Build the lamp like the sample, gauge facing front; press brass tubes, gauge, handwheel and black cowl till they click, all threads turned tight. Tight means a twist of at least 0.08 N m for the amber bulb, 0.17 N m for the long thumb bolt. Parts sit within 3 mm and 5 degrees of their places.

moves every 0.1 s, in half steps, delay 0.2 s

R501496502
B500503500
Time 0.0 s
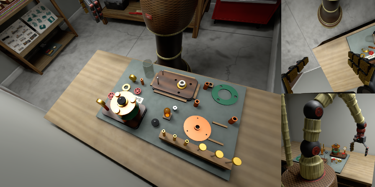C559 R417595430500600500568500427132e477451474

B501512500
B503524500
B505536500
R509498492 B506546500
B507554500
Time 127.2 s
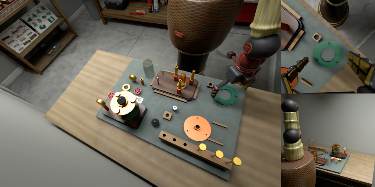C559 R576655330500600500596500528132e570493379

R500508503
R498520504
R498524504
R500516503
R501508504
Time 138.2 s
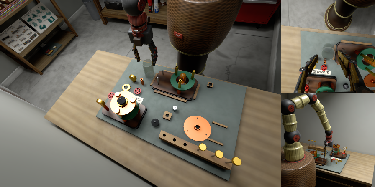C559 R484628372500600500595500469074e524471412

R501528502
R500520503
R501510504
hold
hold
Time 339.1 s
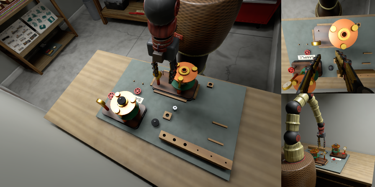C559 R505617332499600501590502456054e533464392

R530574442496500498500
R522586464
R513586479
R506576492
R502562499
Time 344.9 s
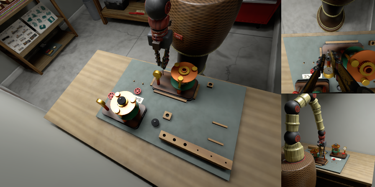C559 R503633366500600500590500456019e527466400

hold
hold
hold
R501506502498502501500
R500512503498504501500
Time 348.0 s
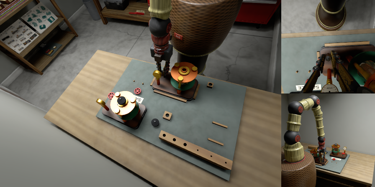C559 R504650366500600499589500455025e520480390

R500492503
R500474503
R500454503
R500442503
R501444504
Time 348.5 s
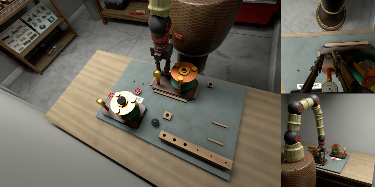C559 R503647366500600499589500455031e521479391

R500462503
hold
hold
hold
R498470501499500498523
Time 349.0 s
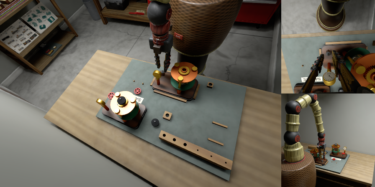C559 R504638366500600499589500455031e524471397

R496440501
R485416494498494501500
R470412486501488502500
R447432471502484499500
R424460459502480499500
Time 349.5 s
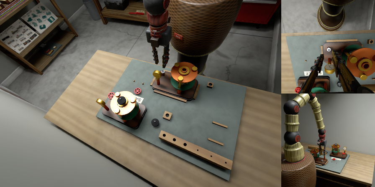C559 R501625365499600498590500457033e528464403

R409490450502478499500
R408508449501476502500
R415526454500476503500
R424538459498478501500
R440560469498478501500
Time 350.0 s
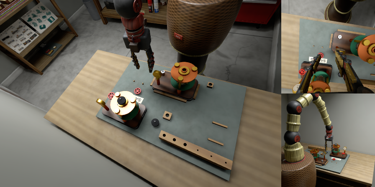C559 R480620353500600500597500476054e521465401

R455578477498478501500
R473586486500484503500
R484582493
R493570498
R500556503498500501500
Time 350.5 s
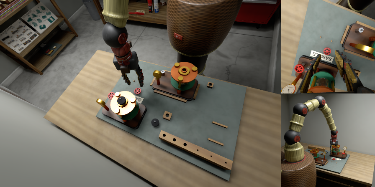C559 R467639345501600501600499493054e507481390

R501540504
R501526504
R501510502
hold
hold
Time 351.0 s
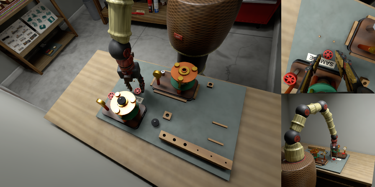C559 R466652345500600500600500493054e503492385

hold
R500510503
R498522504
R500524503
R498514501
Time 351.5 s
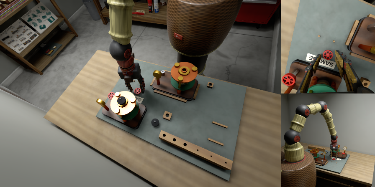C559 R467653345500600500600500493054e502493384

R500504503
R501500504
hold
hold
R500496503498500501475
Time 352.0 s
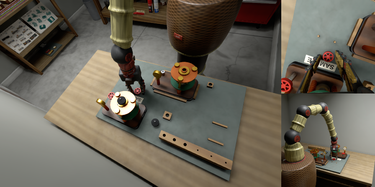C559 R466657345500600500600500493054e501496383

hold
hold
hold
hold
hold
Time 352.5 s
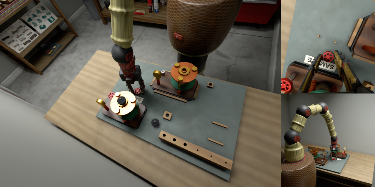C559 R466657345499600500600501493043e501496383

hold
hold
R501492502
R501468502
R503438503
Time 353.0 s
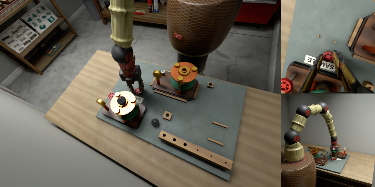C559 R466657345499600500600501493037e501496383

R506412508
R515398511500502497500
R524394516500510497500
R535398523502520499500
R551412533502522499500
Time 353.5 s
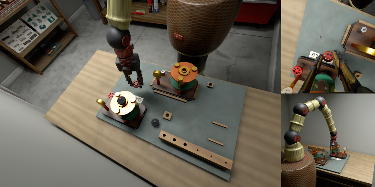C559 R469637346499600499600500491037e507483389

R566424539502522499500
R581446547502524499500
R589466554502524499500
R590494555500524497500
R585516552500522497500
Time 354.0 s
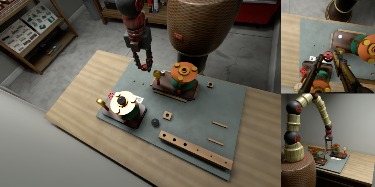C559 R485618355499600499596501471037e522464401

R566546542500518497500
R544566528502512499500
R524568516502506499500
R512558508
R504540505
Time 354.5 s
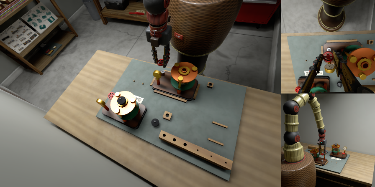C559 R503629366500600501590500456037e528463402

R502526506
R501510504
hold
R500496503
hold
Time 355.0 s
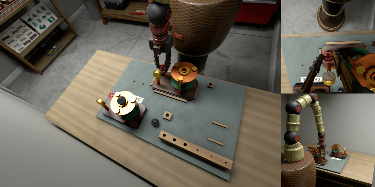C559 R504638366500600500590500456037e525470396

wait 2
R500506503498500501500
R501516502
R501514502498500501500
R498506501
R500502503
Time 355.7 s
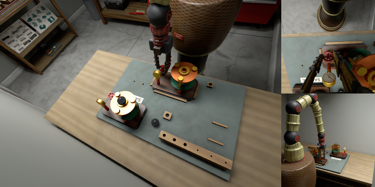C559 R504640366499600500590500456037e524472395

R501502504
R501506504
R500508503
R500506503
hold
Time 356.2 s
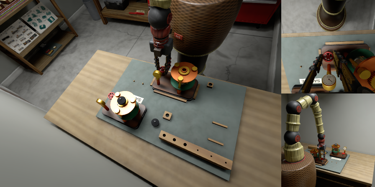C559 R504642366499600499590501456037e523474394

hold
hold
R500496503500500500510
R500496503500500500509
hold
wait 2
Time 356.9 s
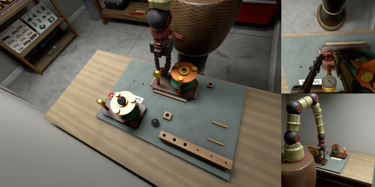C559 R503643366499600499590501456038e523474394

hold
R501492502
R501484502
R501480502499500498500
R500480503
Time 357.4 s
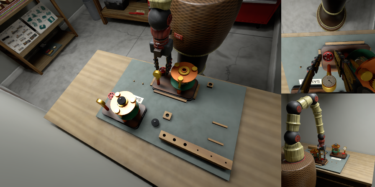C559 R503642366499600499590501456046e523474394

R500486503
hold
hold
hold
R500496503500500500460
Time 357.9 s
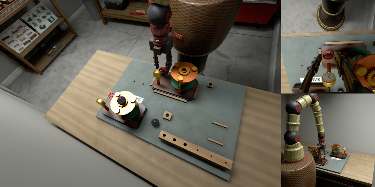C559 R504639366500600499590500456046e524472396

R501496504500500500460
R501498504500500500460
R500498503
R500498503500500500460
R500496503500500500464
hold
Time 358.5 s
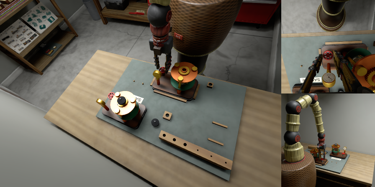C559 R504639366500600499590500456036e524472396

hold
hold
hold
R500502503
R500508503
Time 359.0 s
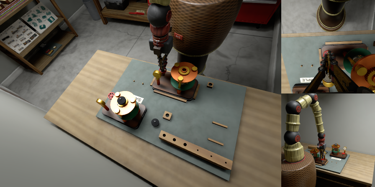C559 R504639366500600499590500456000e524472396

R500514503
R500514503
R500514503
R500516503
R500522503
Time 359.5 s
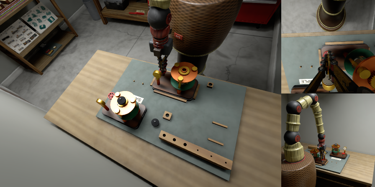C559 R504641366500600500590500456000e523473394

R501528502
R501530502
R500532503
R500526503
R500518503
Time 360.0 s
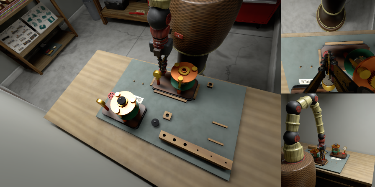C559 R504641366500600500590500456000e522474394

R500510503
R500498503
R500490503
R501482504
R502480506
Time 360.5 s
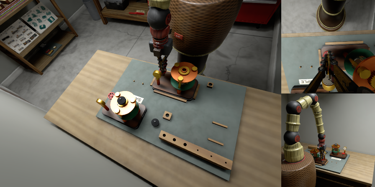C559 R503641366500600500590500456000e523474394

hold
hold
hold
hold
hold
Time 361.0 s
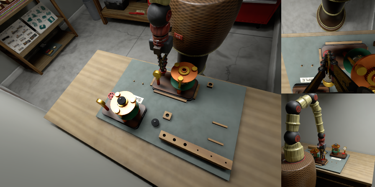C559 R504639366500600499590500456000e524471396

R501468502500500500540
R500438497500502500540
R496416483500506500540
R492412465500510500540
R486430436500518500540
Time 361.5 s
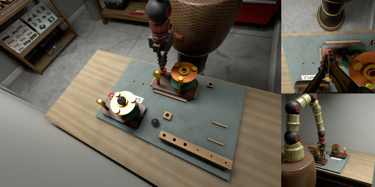C559 R503633365500600499589500455000e527467399

R481458414502524499540
R478490401502528499540
R477510397499530498540
R479524403499530498532
R479526406497528500500
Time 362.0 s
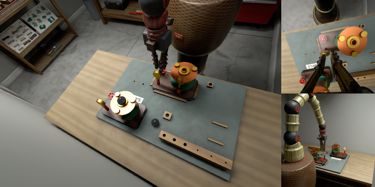C559 R500619347500600500580500440022e530463397

R480530407498528501500
R481532404498528501500
R482538406497528500500
R480540407497528500500
R482546419498526501500
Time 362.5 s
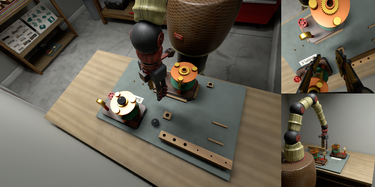C559 R494627320500600501561501421054e525477379

R485548432497524503500
R490550456496516501500
R495546475496508501500
R498536491
R499524498
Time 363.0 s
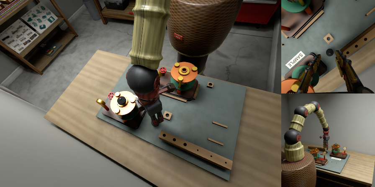C559 R490640299500600501543501410054e521495366

R500510503
hold
R500496503
hold
R500500503
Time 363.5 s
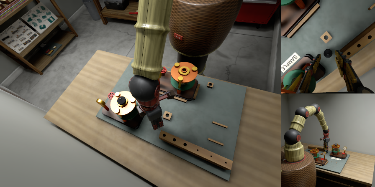C559 R489647298500600500542500409054e520500363

R500516503
R500534503
R501538504
R501528504
R501512502
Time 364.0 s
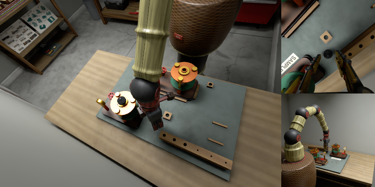C559 R489651298500600500542500409054e519503362

hold
hold
hold
hold
hold
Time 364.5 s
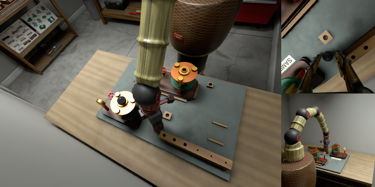C559 R489655298500600500542500409054e519506361

R500496503500500500474
hold
hold
hold
hold
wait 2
